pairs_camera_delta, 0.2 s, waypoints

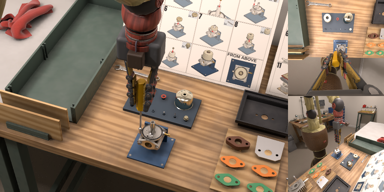R -7 4 1082, -1 70 71, 96 21 -19, 21. Base. Camera 947, 2 -70 -71

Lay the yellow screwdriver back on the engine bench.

position x=-1 y=-1 z=-1 rotation rx=+0.3 ry=-11.8 rz=-12.0 grip=-9 | base forward=+0 left=+0 turn_left=+0.0
